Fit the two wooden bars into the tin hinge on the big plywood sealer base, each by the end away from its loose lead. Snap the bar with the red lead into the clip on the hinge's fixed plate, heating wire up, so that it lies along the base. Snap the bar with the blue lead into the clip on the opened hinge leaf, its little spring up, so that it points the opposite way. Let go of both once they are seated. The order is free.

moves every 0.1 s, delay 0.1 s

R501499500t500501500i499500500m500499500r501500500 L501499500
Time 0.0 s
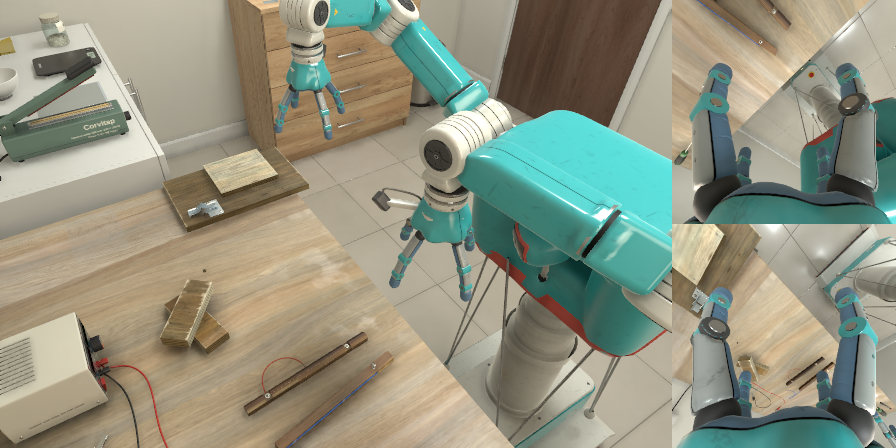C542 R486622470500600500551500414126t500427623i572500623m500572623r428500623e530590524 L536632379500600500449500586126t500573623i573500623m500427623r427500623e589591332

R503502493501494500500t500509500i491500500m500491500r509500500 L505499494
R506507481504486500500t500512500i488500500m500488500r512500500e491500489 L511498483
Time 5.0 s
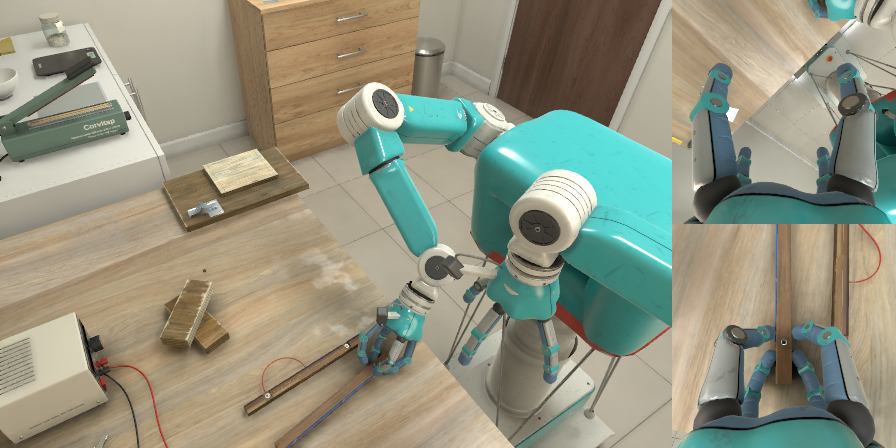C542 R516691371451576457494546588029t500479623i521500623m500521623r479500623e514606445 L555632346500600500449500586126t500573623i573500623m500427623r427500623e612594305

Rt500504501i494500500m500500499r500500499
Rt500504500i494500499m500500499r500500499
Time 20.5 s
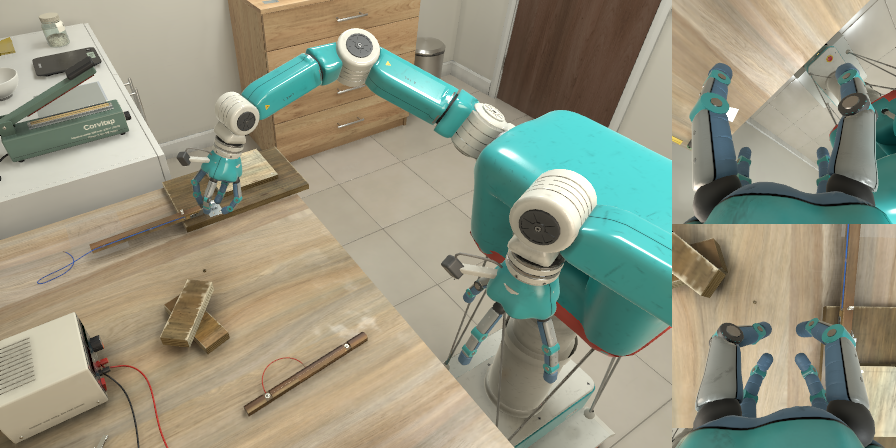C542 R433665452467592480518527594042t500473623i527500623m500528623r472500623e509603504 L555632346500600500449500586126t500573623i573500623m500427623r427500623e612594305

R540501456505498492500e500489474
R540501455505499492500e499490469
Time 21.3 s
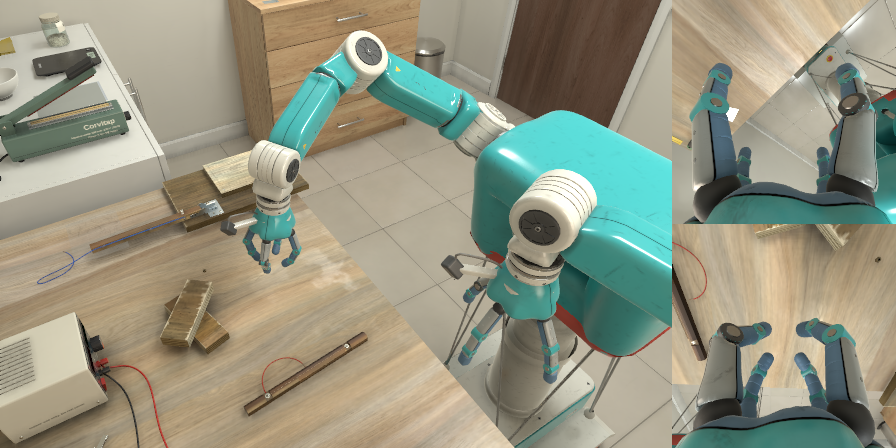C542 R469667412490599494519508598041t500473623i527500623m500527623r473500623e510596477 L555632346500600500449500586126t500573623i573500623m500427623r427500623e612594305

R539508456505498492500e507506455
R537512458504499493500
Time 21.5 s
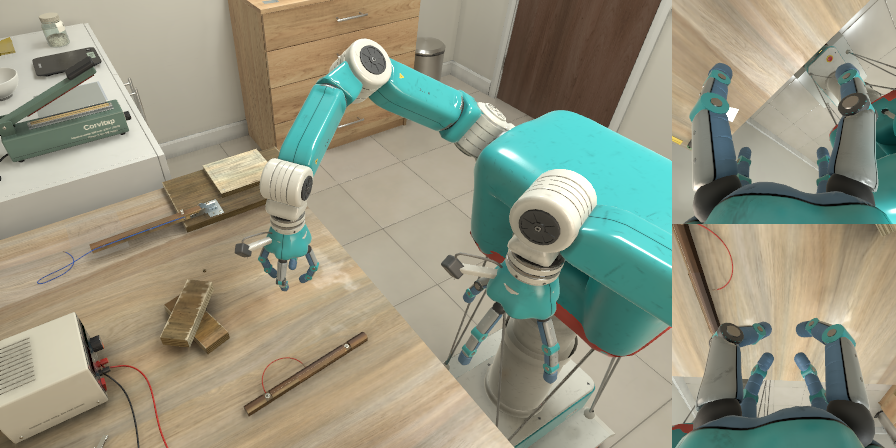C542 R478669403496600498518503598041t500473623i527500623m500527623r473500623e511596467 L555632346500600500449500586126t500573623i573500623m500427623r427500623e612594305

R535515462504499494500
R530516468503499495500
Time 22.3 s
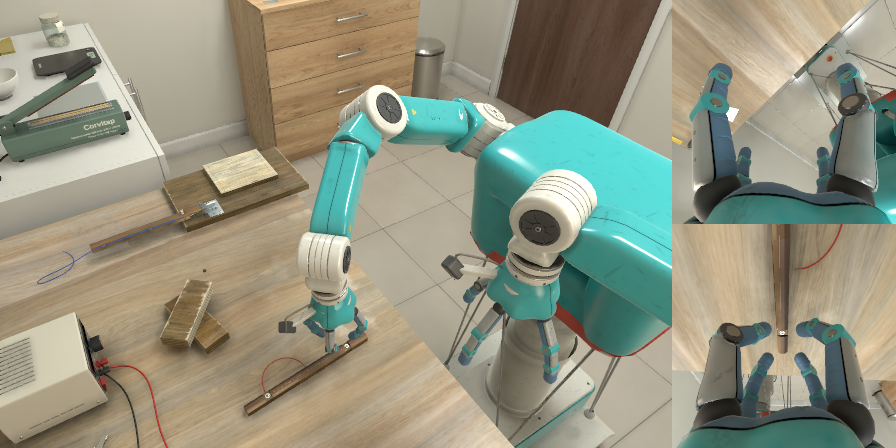C542 R498680380509599506516492598041t500473623i527500623m500527623r473500623e515606443 L555632346500600500449500586126t500573623i573500623m500427623r427500623e612594305

hold
R501508500499500502500
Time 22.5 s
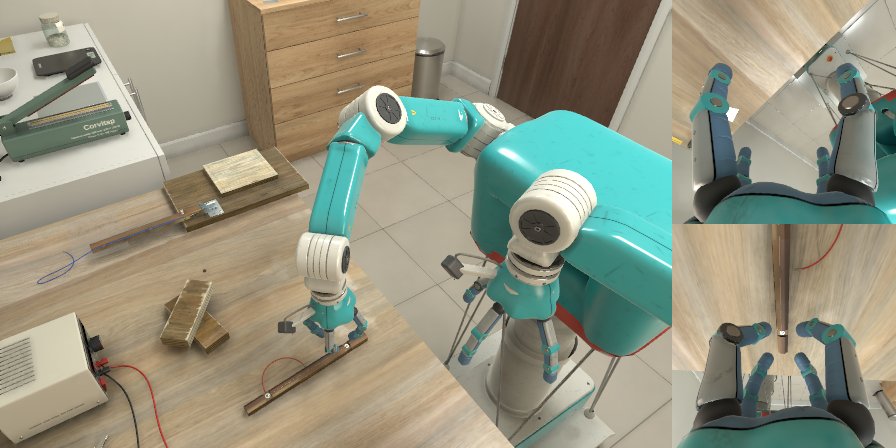C542 R498680380509599506516492598041t500473623i527500623m500527623r473500623e515606443 L555632346500600500449500586126t500573623i573500623m500427623r427500623e612594305

R502518500497500504500
R503523499497500504500
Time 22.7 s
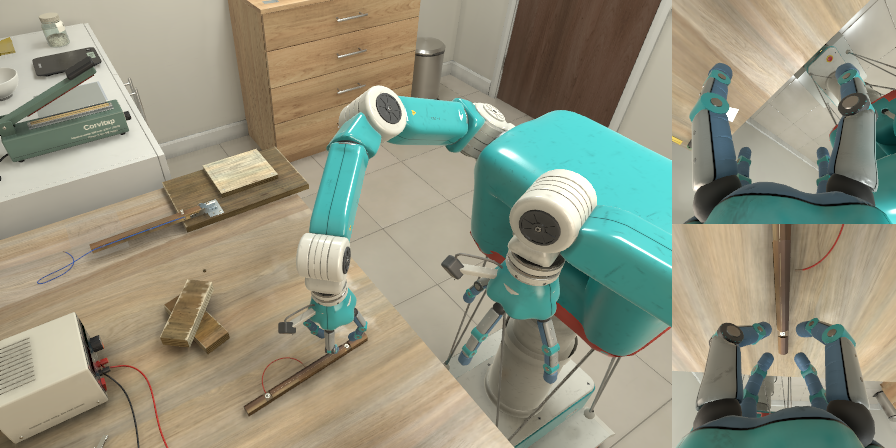C542 R498681380508600506516493598041t500473623i527500623m500527623r473500623e515606443 L555632346500600500449500586126t500573623i573500623m500427623r427500623e612594305

R502522499498500503500
R502517500499500502500
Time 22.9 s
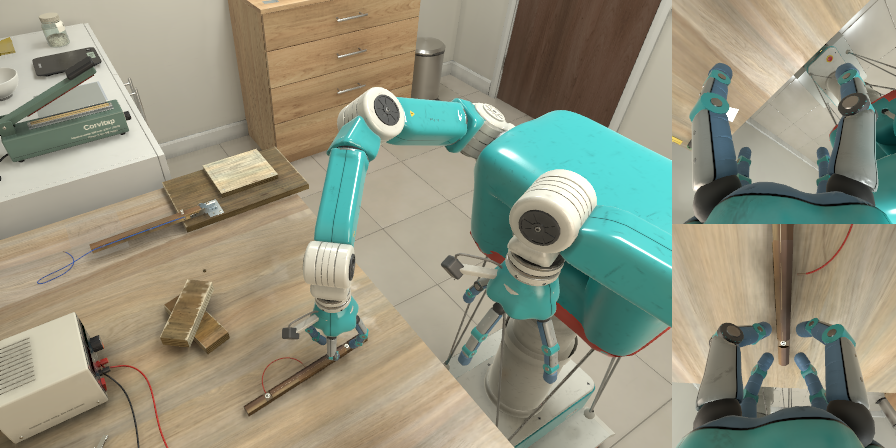C542 R499687379505600503517496599041t500473623i527500623m500527623r473500623e514607443 L555632346500600500449500586126t500573623i573500623m500427623r427500623e612594305

R501512501e500504497
R501506500e501502497
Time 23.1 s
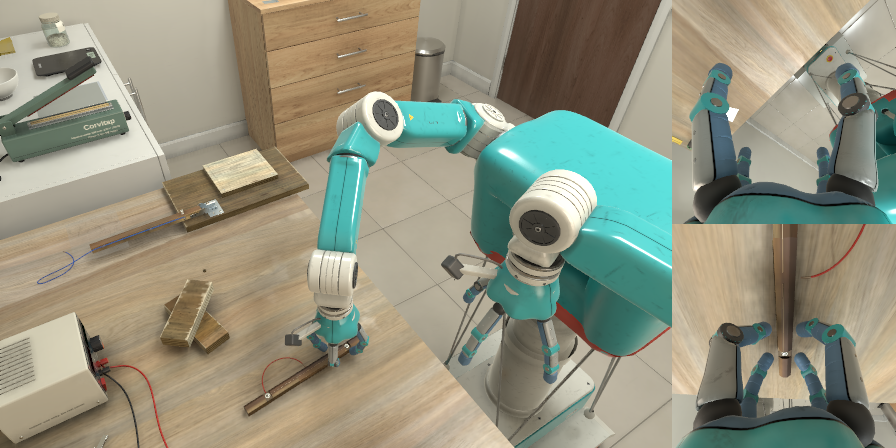C542 R499691379504600503517497599041t500473623i527500623m500527623r473500623e514609443 L555632346500600500449500586126t500573623i573500623m500427623r427500623e612594305

Re501500499
hold
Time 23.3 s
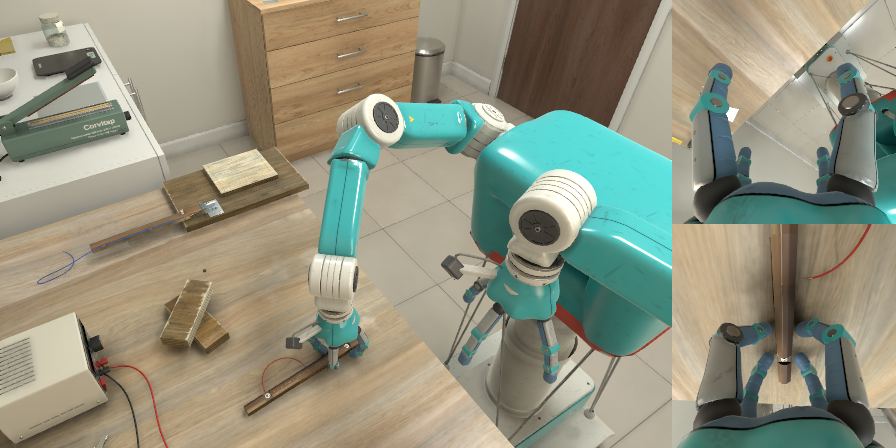C542 R499693379503600503517497599041t500473623i527500623m500527623r473500623e514609442 L555632346500600500449500586126t500573623i573500623m500427623r427500623e612594305

hold
R500498501t500505500i495500500m500496500r503500500
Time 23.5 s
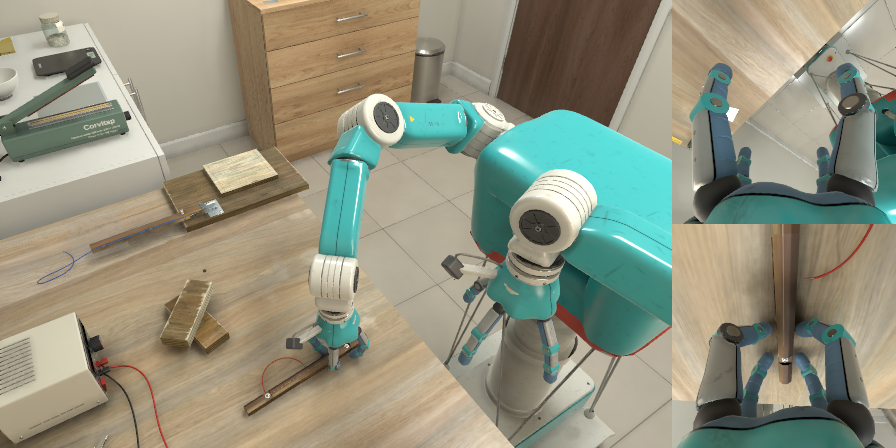C542 R499693379503600502517497599041t500473623i527500623m500527623r473500623e514609442 L555632346500600500449500586126t500573623i573500623m500427623r427500623e612594305

R500497501m500495500r504500500
Rt500505500i495500500m500495500r504500500
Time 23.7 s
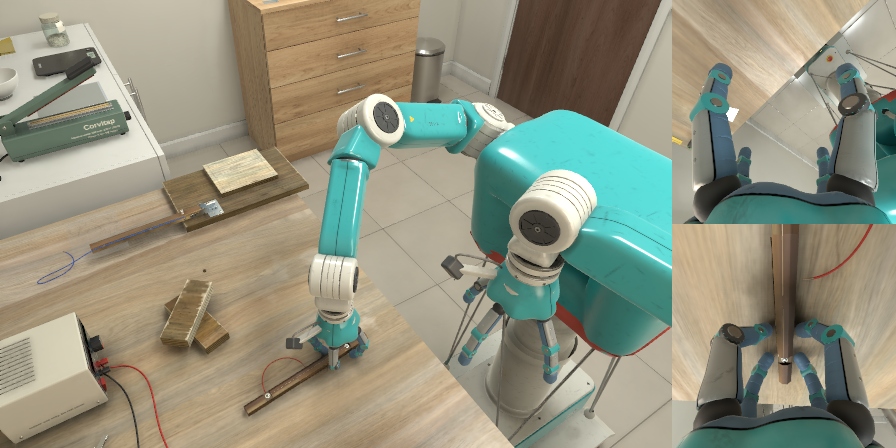C542 R499693379503600502517497599037t500475623i525500623m500525623r474500623e514609442 L555632346500600500449500586126t500573623i573500623m500427623r427500623e612594305

R500497500t500505500i494500500m500495500r504500500
Rt500505500i494500500m500495500r504500500
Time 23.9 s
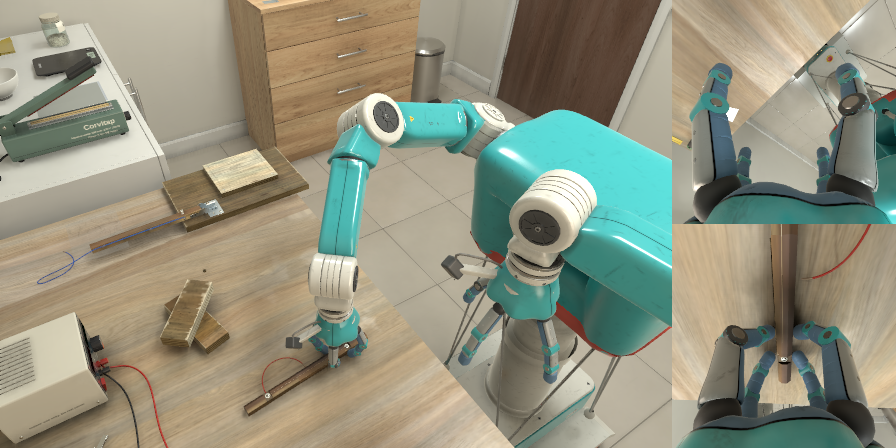C542 R499693379503600502517497599031t500478623i522500623m500522623r477500623e514609442 L555632346500600500449500586126t500573623i573500623m500427623r427500623e612594305

Rt500505500i494500500m500495500r504500500
Rt500500499i499500499m500494499r504500500
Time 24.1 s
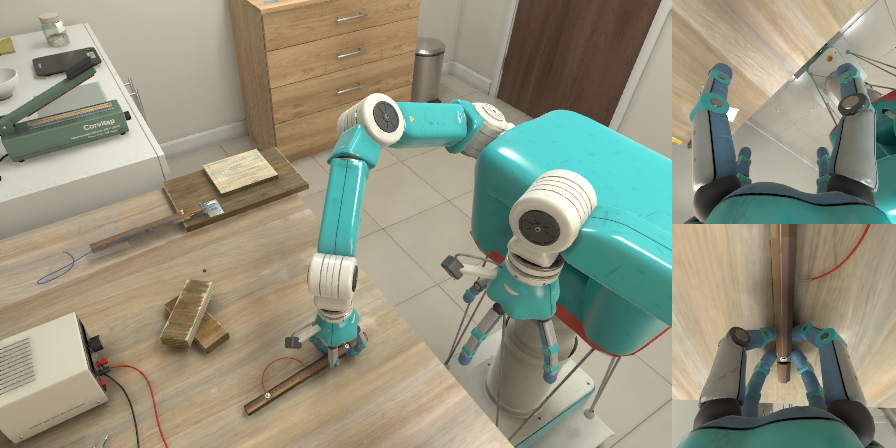C542 R499692379503600502517497599026t500481624i519500624m500520624r479500623e514609442 L555632346500600500449500586126t500573623i573500623m500427623r427500623e612594305

Ri500500499m500500499r505500500
Rt500513494i482500491m500484492r515500493
Rt500524487i467500480m500470481r528500482
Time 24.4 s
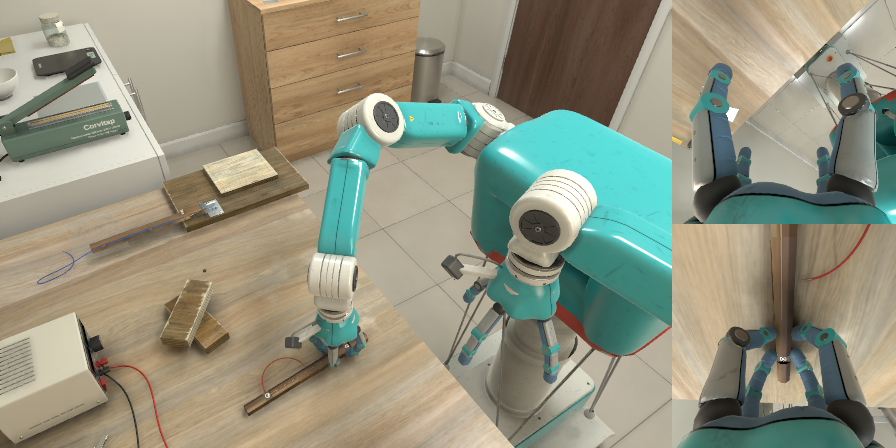C542 R499692379503600502517497599026t500480623i520500624m500519624r480500624e514609442 L555632346500600500449500586126t500573623i573500623m500427623r427500623e612594305

Rt500530480i460500467m500462469r536500470
Rt500528481i461500469m500463471
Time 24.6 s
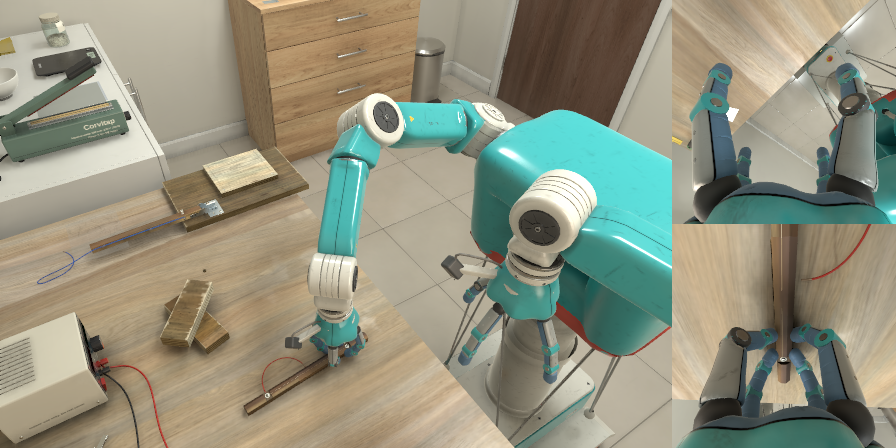C542 R499692379503600503517497599021t500483623i517500623m500517622r482500622e514609442 L555632346500600500449500586126t500573623i573500623m500427623r427500623e612594305

hold
R501497501
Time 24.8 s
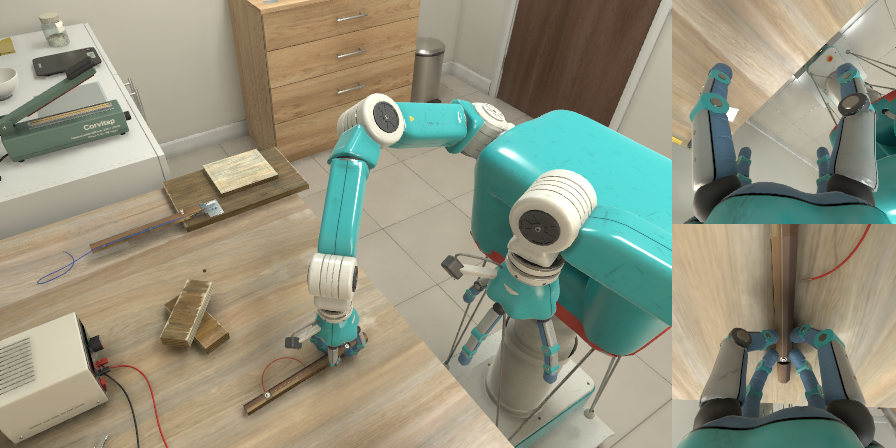C542 R499692379503600503517497599020t500484622i517500623m500517622r483500622e514609442 L555632346500600500449500586126t500573623i573500623m500427623r427500623e612594305

R500488503499501501500m500463470
R497476507498502502500
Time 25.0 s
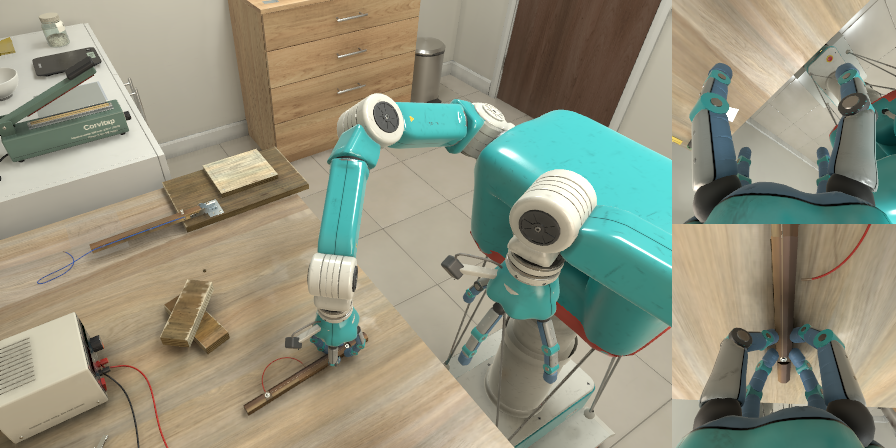C542 R499692379503600503517497599020t500484622i517500623m500517623r483500622e514609442 L555632346500600500449500586126t500573623i573500623m500427623r427500623e612594305

R494463512498505503500
R491454518498509504500
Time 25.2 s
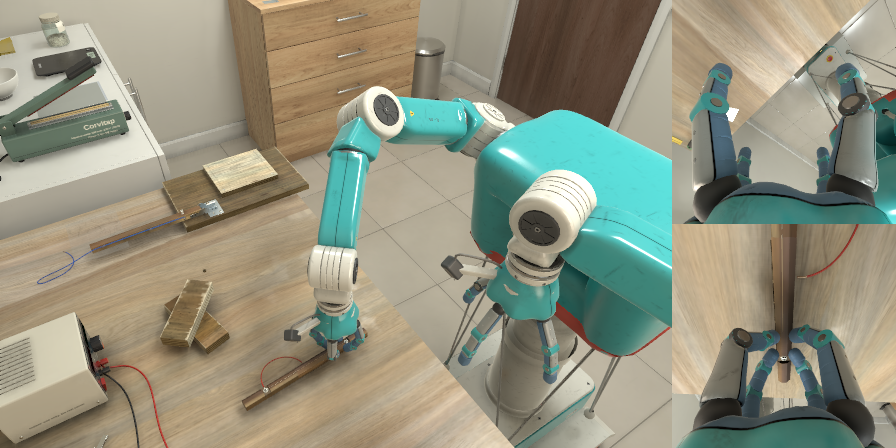C542 R498688381502600501518498598019t500485622i517500623m500517623r483500622e514605445 L555632346500600500449500586126t500573623i573500623m500427623r427500623e612594305

R486455528498518503500
R482462537499527502500e504471534
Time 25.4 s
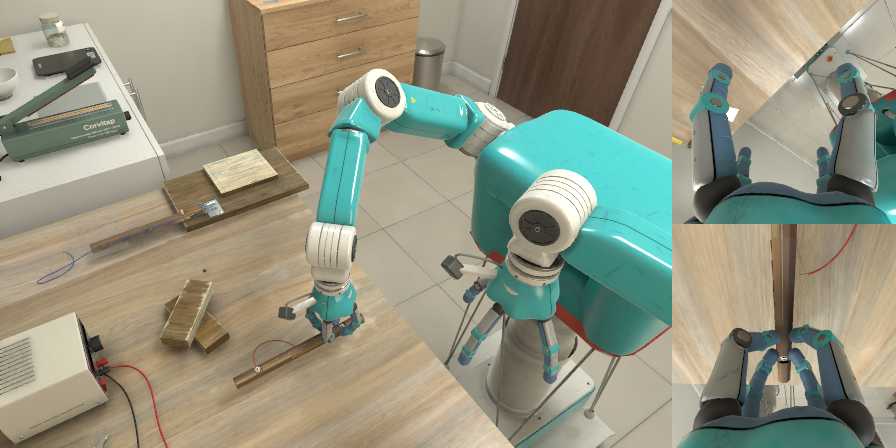C542 R496678384499600500524501597019t500485622i517500623m500517623r483500622e515599450 L555632346500600500449500586126t500573623i573500623m500427623r427500623e612594305

R479475542500533501500e504477532
R479485542500536501500e499488533
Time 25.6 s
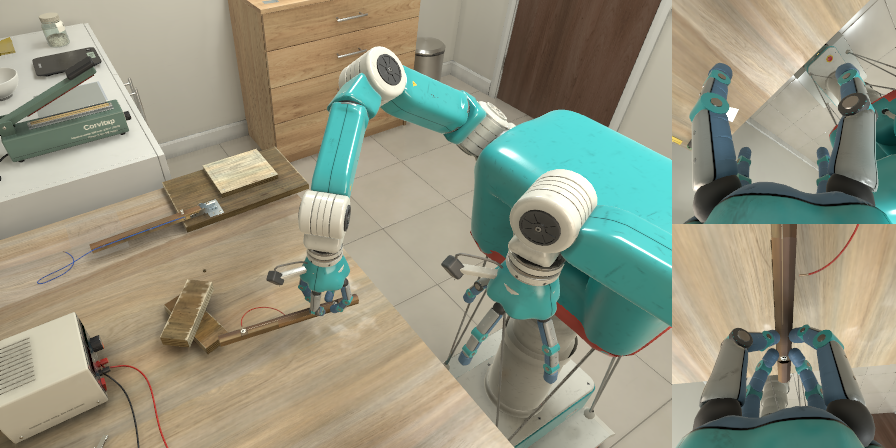C542 R492670392497600499543502590019t500485622i517500623m500517623r483500622e516592458 L555632346500600500449500586126t500573623i573500623m500427623r427500623e612594305

R479493542500537500500e492499534
R479497541500536499500e491504533
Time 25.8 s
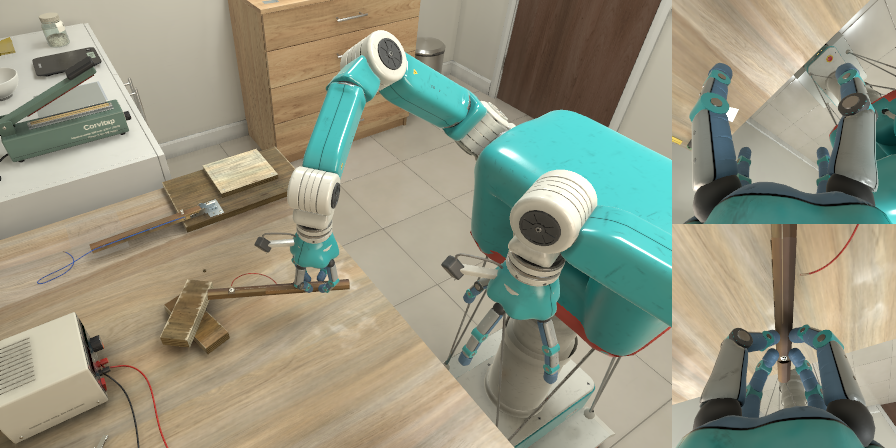C542 R487667401497600500567502575019t500485622i517500623m500517623r483500622e516589465 L555632346500600500449500586126t500573623i573500623m500427623r427500623e612594305

R479499540500537499500e491507533
R479499540500537499500e492508533
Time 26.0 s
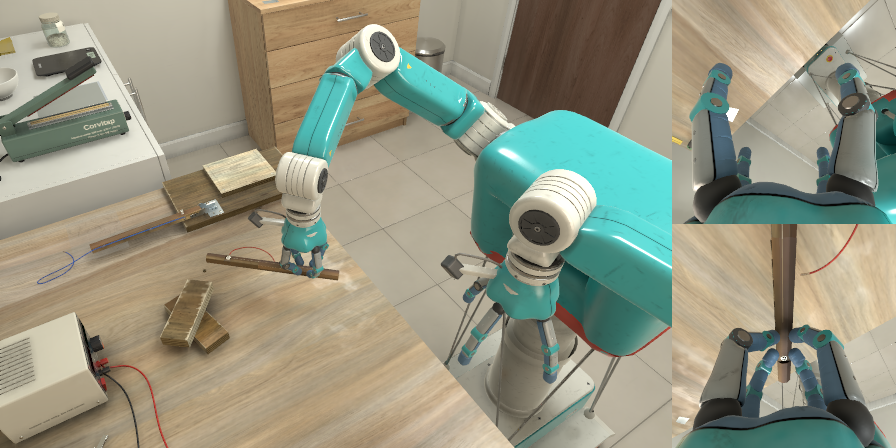C542 R482666410498600500584502553019t500485622i517500623m500517623r483500622e514590473 L555632346500600500449500586126t500573623i573500623m500427623r427500623e612594305

R479499541499537499500e494508533
R480499541499536500500e495510532
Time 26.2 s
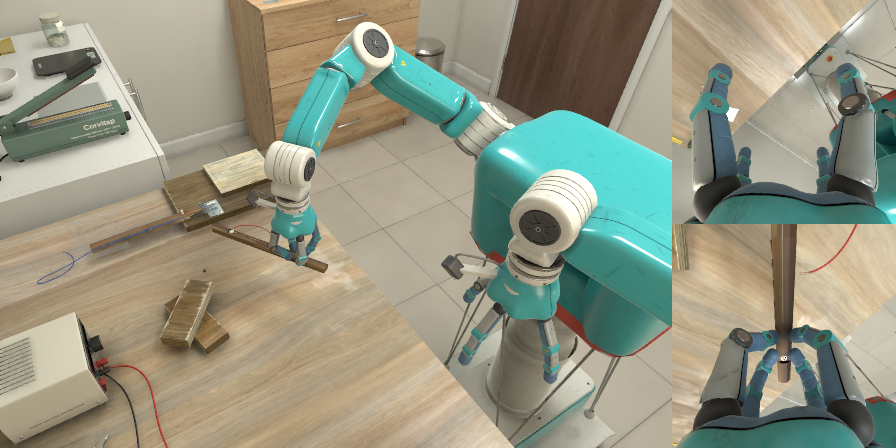C542 R477666419499600501596501527019t500485622i516500623m500517623r483500622e512592480 L555632346500600500449500586126t500573623i573500623m500427623r427500623e612594305

R479499541500537500500e497510531
R479498540500537499500e498510528
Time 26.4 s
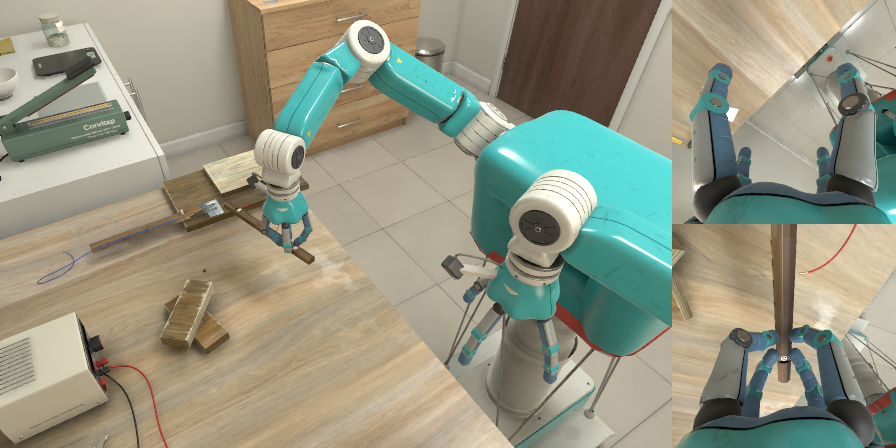C542 R473666428499600500600501500019t500485622i516500623m500517623r483500622e511594488 L555632346500600500449500586126t500573623i573500623m500427623r427500623e612595305

R480498540499537499500e499510527
R480499540499537500500e501508525
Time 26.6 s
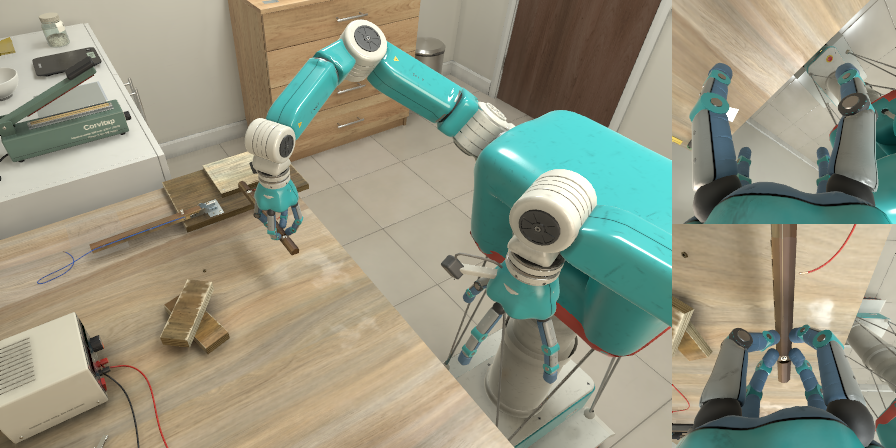C542 R468666437500600500596500471019t500485622i516500623m500517623r483500622e510596494 L555632346500600500449500586126t500573623i573500623m500427623r427500623e612594305

R479499541499537500500e502510525
R480498541499537500500e502510522
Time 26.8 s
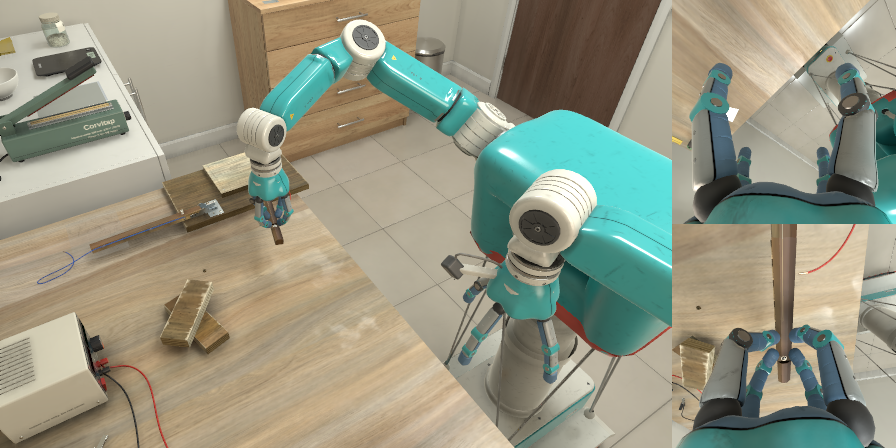C542 R464666446500600499584499446019t500485622i516500623m500517623r483500622e511598500 L555632346500600500449500586126t500573623i573500623m500427623r427500623e612594305

R480498540499536501500e503508520
R480499541500536501500e502510518
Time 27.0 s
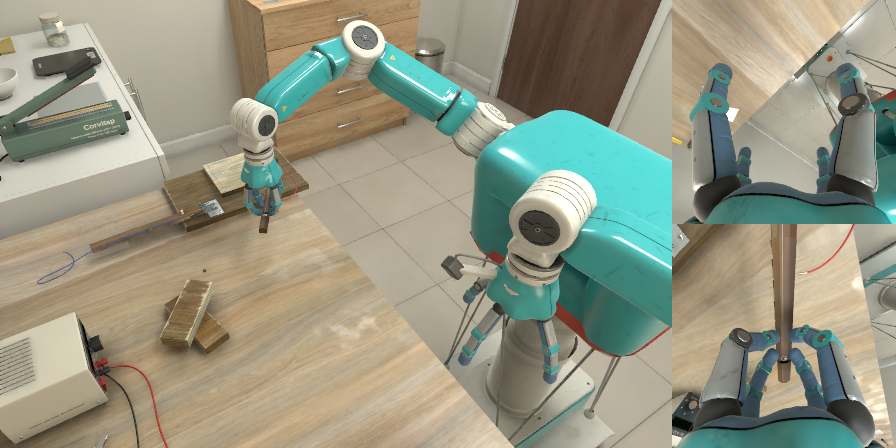C542 R459666455500600498565498424019t500485622i516500623m500517623r483500622e511600505 L555632346500600500449500586126t500573623i573500623m500427623r427500623e612595305

R479500541500536500500
R477503541499537500500
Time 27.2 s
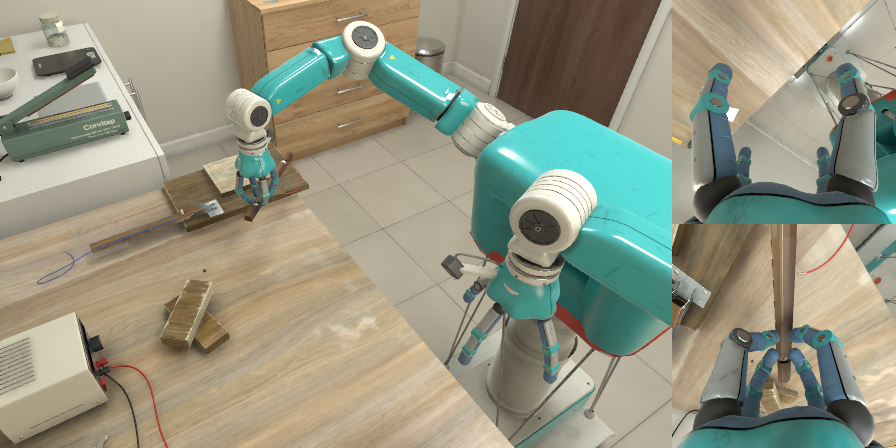C542 R454666464499600498542499409019t500485622i516500623m500517623r483500622e512602509 L555632346500600500449500586126t500573623i573500623m500427623r427500623e612594305

R475508541499535501500
R473515540500532501500e493517502
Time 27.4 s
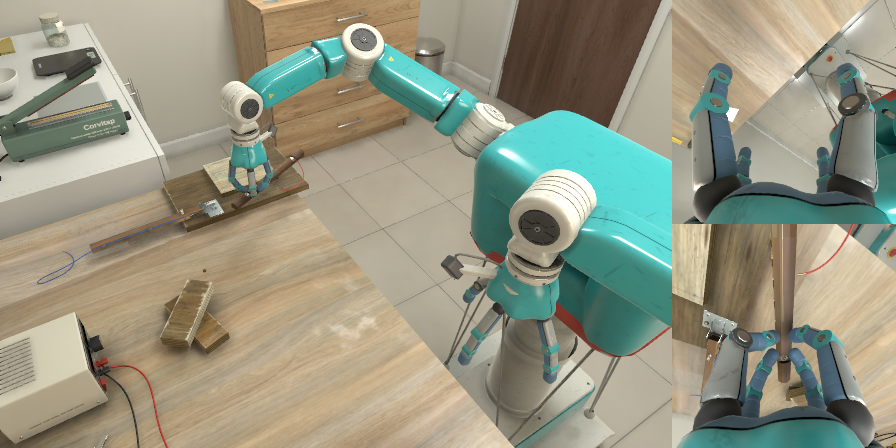C542 R449667473499600498515498401019t500485622i516500623m500517623r483500622e512604512 L555632346500600500449500586126t500573623i573500623m500427623r427500623e612595305

R475520532500523501500
R478522523500514501500
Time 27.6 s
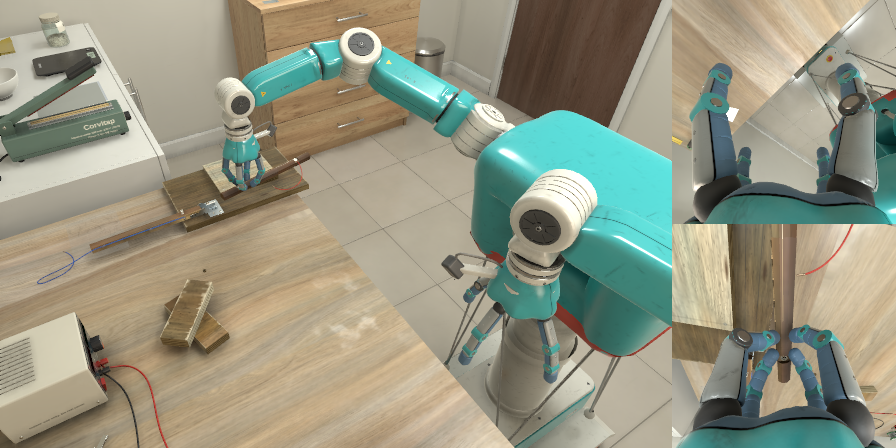C542 R443671482497600498490498401019t500485622i516500623m500517623r483500622e510608512 L555632346500600500449500586126t500573623i573500623m500427623r427500623e612594305

R484517513500507501500
R491512508500503500500
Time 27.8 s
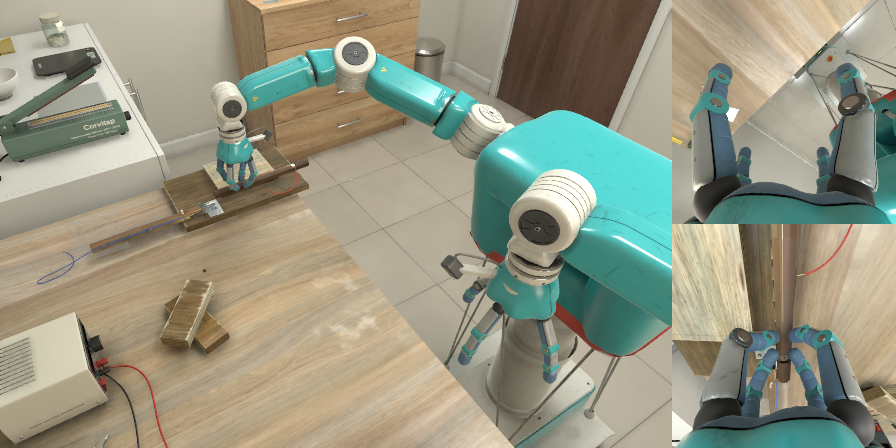C542 R438676488497600498478498403019t500485622i516500623m500517623r483500622e508612511 L555632346500600500449500586126t500573623i573500623m500427623r427500623e612594305

R496506504
R498502501
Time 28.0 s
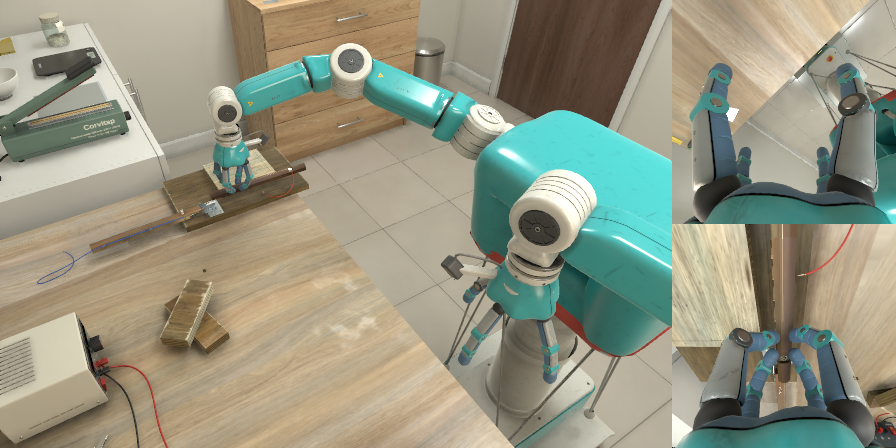C542 R435679490497600498475498403019t500485622i516500623m500517623r483500622e507614509 L555632346500600500449500586126t500573623i573500623m500427623r427500623e612594305

hold
hold
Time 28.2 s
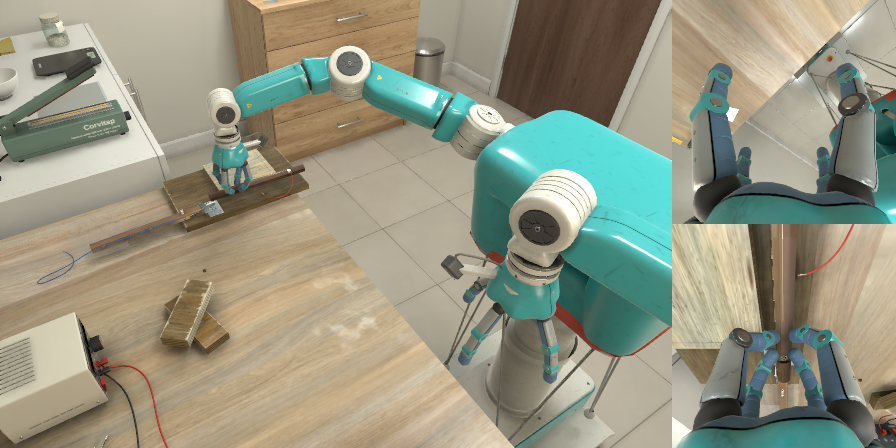C542 R435680490497600498475497403019t500485622i516500623m500517623r483500622e506615508 L555632346500600500449500586126t500573623i573500623m500427623r427500623e612594305

R501498501
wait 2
R498503500501500498500
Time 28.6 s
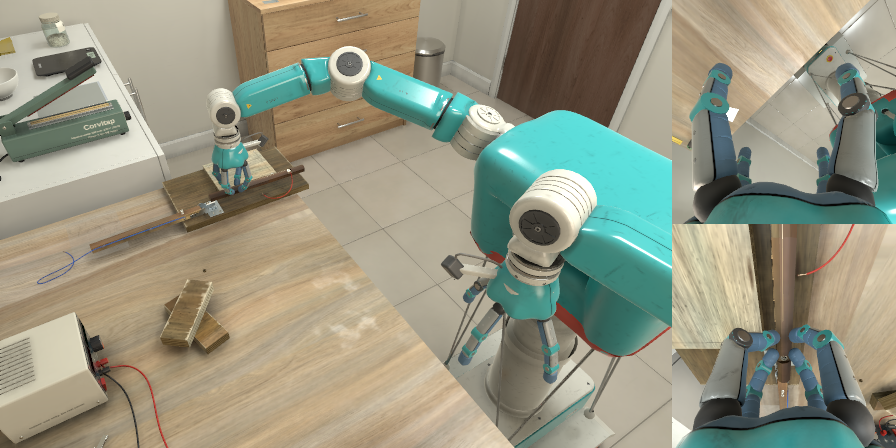C542 R435680490497600498475498403019t500485622i516500623m500517623r483500622e506615508 L555632346500600500449500586126t500573623i573500623m500427623r427500623e612594305

R495507500502500496500
R496507499503500495500
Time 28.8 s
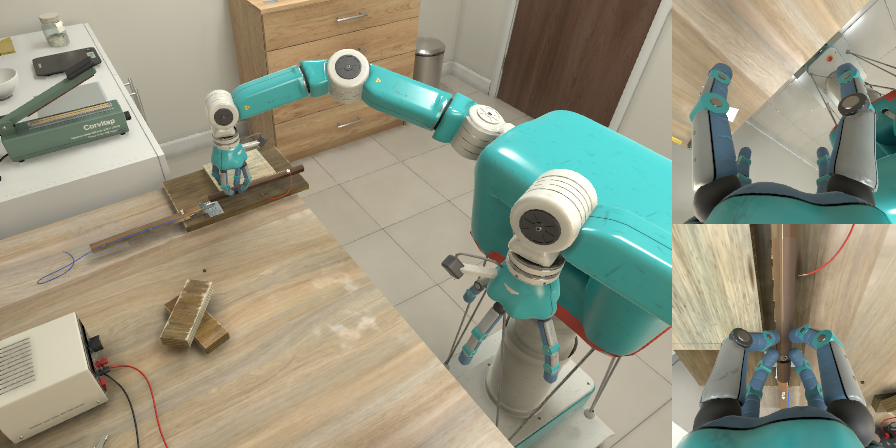C542 R434682490499600499475499403019t500485622i516500623m500517623r483500622e505616507 L555632346500600500449500586126t500573623i573500623m500427623r427500623e612594305

R499505499503500495500
R501503500503500496500
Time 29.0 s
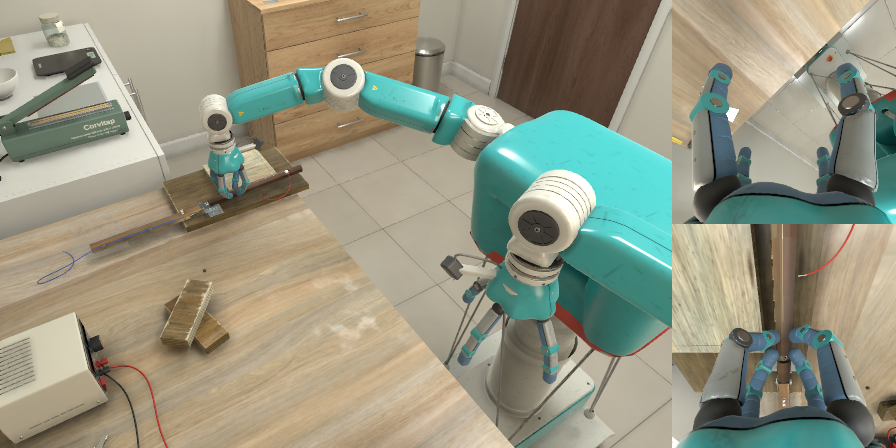C542 R433684490503600502475502403019t500485622i516500623m500517623r483500622e503619503 L555632346500600500449500586126t500573623i573500623m500427623r427500623e612594305

R501502500502500497500
R501501499
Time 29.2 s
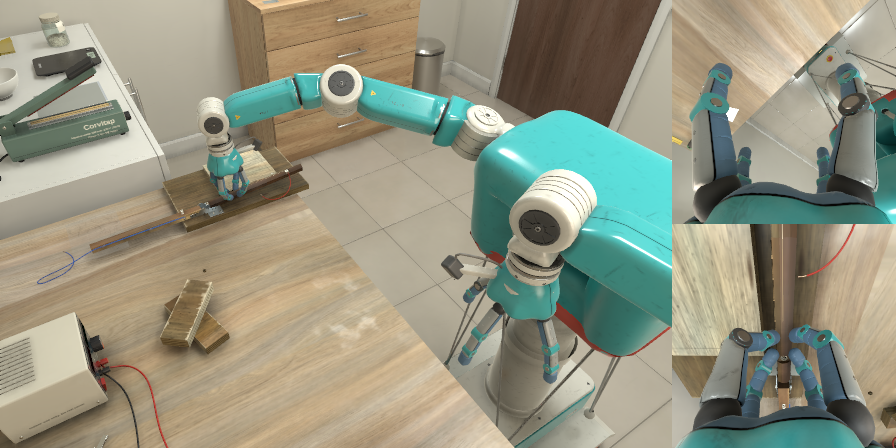C542 R433684490506600504475505403019t500485622i516500623m500517623r483500622e502621500 L555632346500600500449500586126t500573623i573500623m500427623r427500623e612594305

R501500499
R501500500
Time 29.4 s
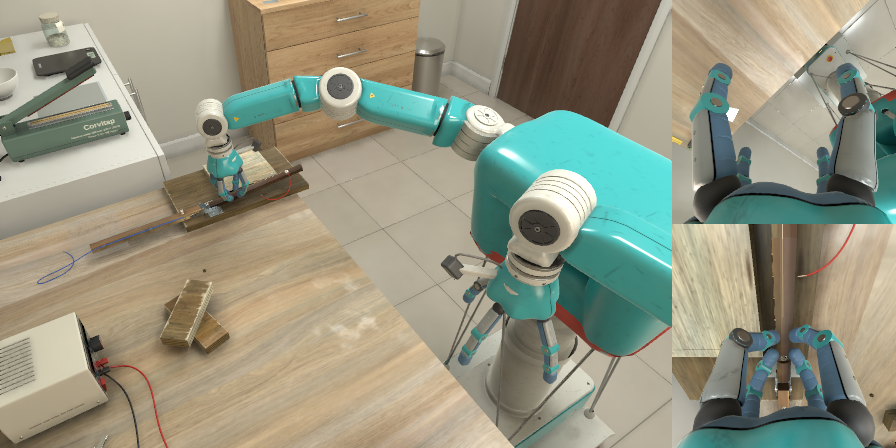C542 R433685490506600504475505403019t500485622i516500623m500517623r483500622e501622498 L555632346500600500449500586126t500573623i573500623m500427623r427500623e612594305

R500500501
hold
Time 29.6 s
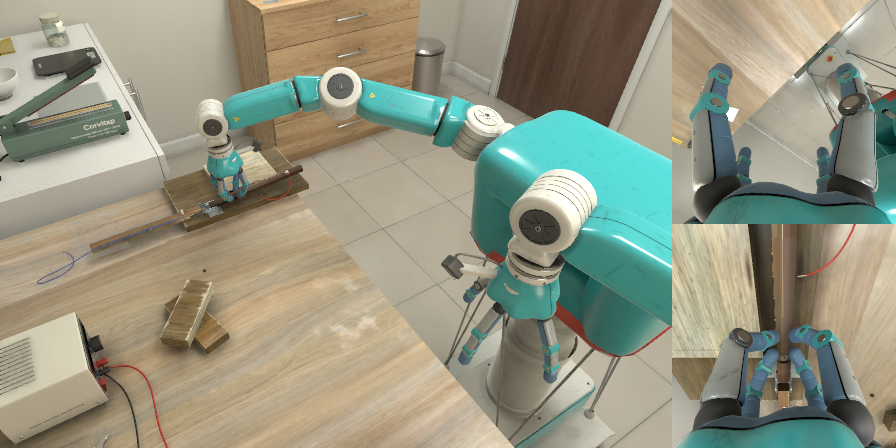C542 R433685490506600504475505403019t500485622i516500623m500517623r483500622e501622498 L555632346500600500449500586126t500573623i573500623m500427623r427500623e612594305

R500499501
R501501501
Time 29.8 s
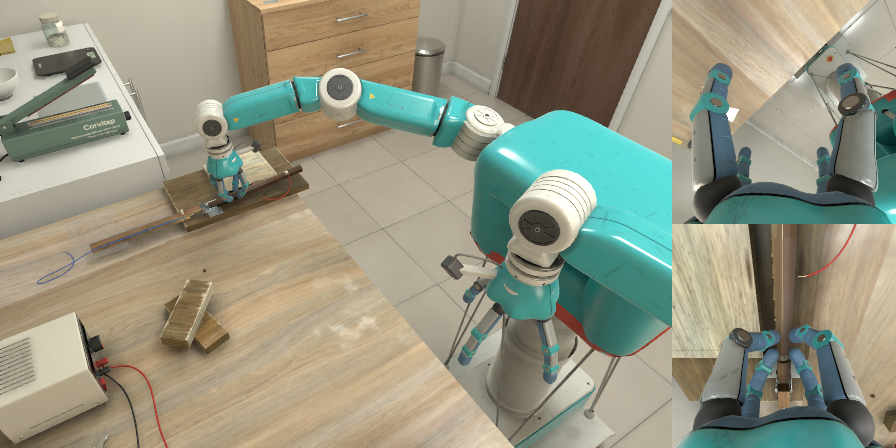C542 R433685490506600504475505403019t500485622i516500623m500517623r483500622e501623498 L555632346500600500449500586126t500573623i573500623m500427623r427500623e612594305

R501502500
R501502500
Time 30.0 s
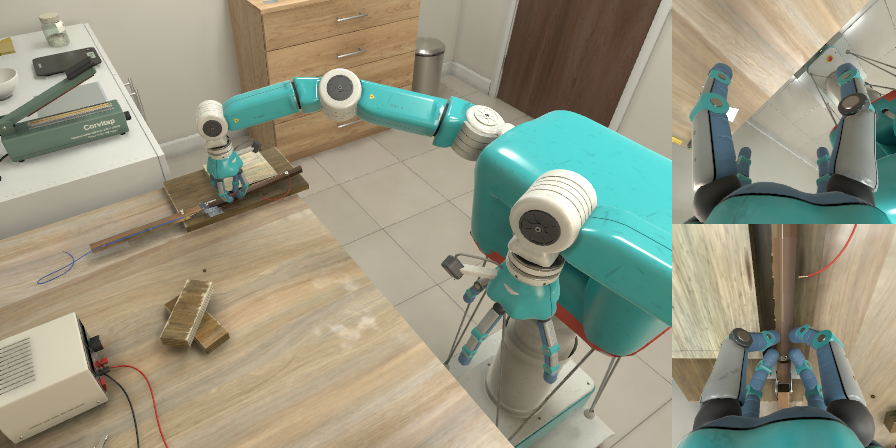C542 R433686490506600504475505403019t500485622i516500624m500517623r483500622e501623498 L555632346500600500449500586126t500573623i573500623m500427623r427500623e612594305

R501502500i462500467
hold
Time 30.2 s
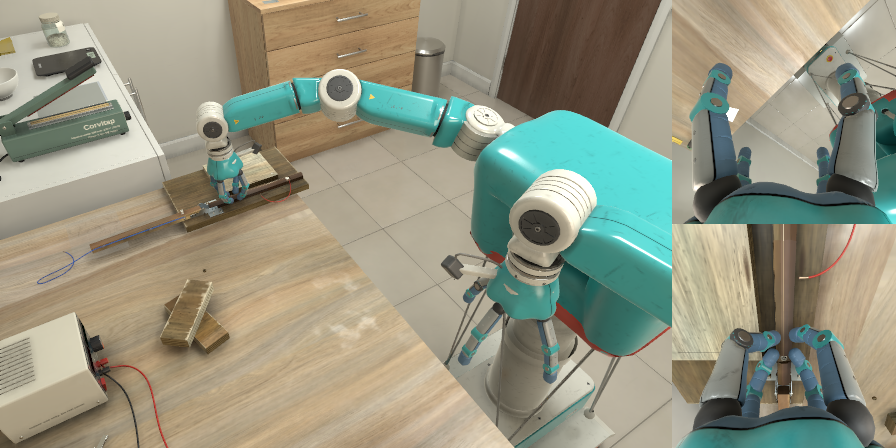C542 R433687490506600504475505403018t500486621i517500624m500517623r483500622e501623498 L555632346500600500449500586126t500573623i573500623m500427623r427500623e612594305

hold
hold
R499497499
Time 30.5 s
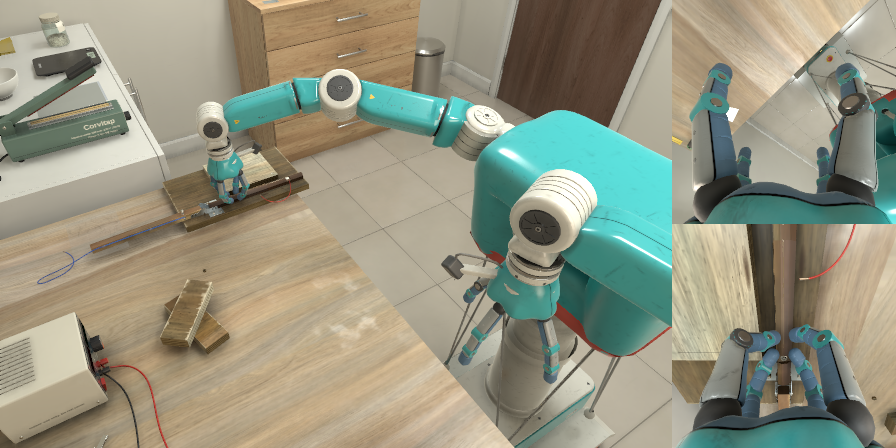C542 R433687490506600504475505403018t500486621i517500624m500517623r483500622e501623498 L555632346500600500449500586126t500573623i573500623m500427623r427500623e612594305

R497495498
R495495497
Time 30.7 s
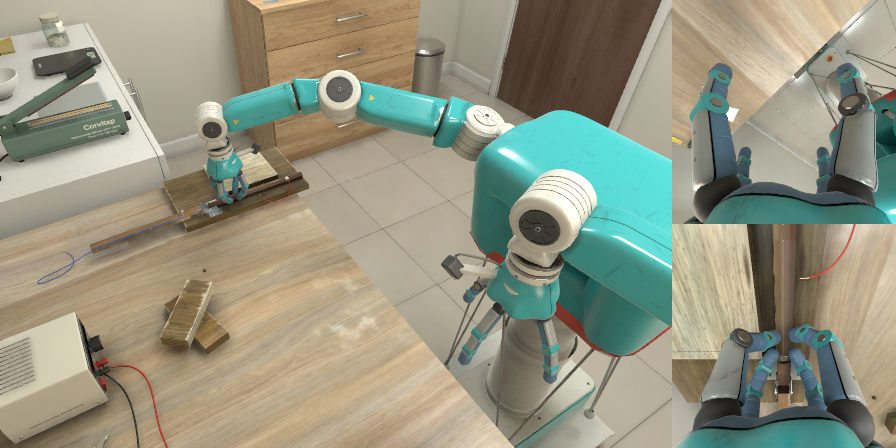C542 R433686489506600504475505403018t500486621i517500624m500517623r483500622e501623498 L555632346500600500449500586126t500573623i573500623m500427623r427500623e612594305

R495497497499500502500
R497500498498500503500
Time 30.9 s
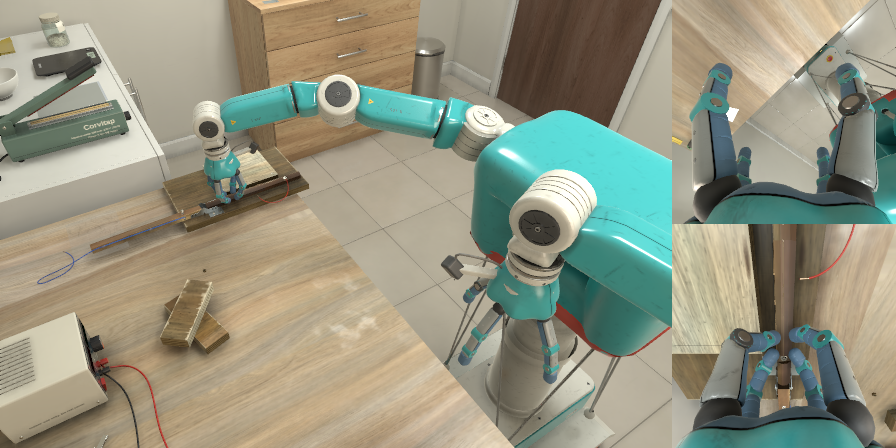C542 R431686488506600504475505403018t500486621i517500624m500517623r483500622e500625495 L555632346500600500449500586126t500573623i573500623m500427623r427500623e612594305

R499501500497500504500
R499501500498500504500
